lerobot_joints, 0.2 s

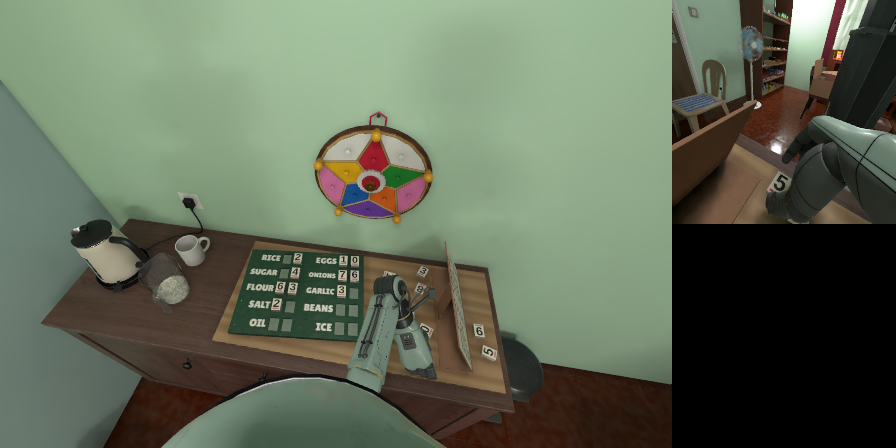R joints 36 11 76 -38 -113 161, 294 -357 63, -12 -45 -89, -96 26 0, 31, tips 20 22 148, 20 91 150, 8 53 89, -13 49 80. Torso joints 811. Base. Head -16 49. Camera 105 -23 968, 63 -19 -75, -28 -96 0
{"j1.pos": 36.4, "j2.pos": 11.0, "j3.pos": 76.0, "j4.pos": -37.7, "j5.pos": -112.9, "j6.pos": 161.3, "grip.pos": 27, "thumb_x.pos": 19.7, "thumb_y.pos": 21.8, "thumb_z.pos": 148.4, "index_x.pos": 19.9, "index_y.pos": 90.7, "index_z.pos": 149.9, "middle_x.pos": 8.1, "middle_y.pos": 52.5, "middle_z.pos": 89.3, "ring_x.pos": -13.3, "ring_y.pos": 48.7, "ring_z.pos": 79.6, "t1.pos": 810.6, "forward.pos": 0.0, "left.pos": 0.0, "turn_left.pos": 0.0, "pan.pos": -16.4, "tilt.pos": 48.7}

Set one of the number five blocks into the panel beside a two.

{"j1.pos": 36.7, "j2.pos": 11.3, "j3.pos": 75.2, "j4.pos": -37.7, "j5.pos": -112.6, "j6.pos": 161.9, "grip.pos": 27, "thumb_x.pos": 19.8, "thumb_y.pos": 22.2, "thumb_z.pos": 148.4, "index_x.pos": 19.9, "index_y.pos": 90.1, "index_z.pos": 149.8, "middle_x.pos": 8.1, "middle_y.pos": 52.6, "middle_z.pos": 89.5, "ring_x.pos": -13.3, "ring_y.pos": 48.7, "ring_z.pos": 79.7, "t1.pos": 810.6, "forward.pos": 0.0, "left.pos": 0.0, "turn_left.pos": 0.0, "pan.pos": -16.4, "tilt.pos": 48.7}
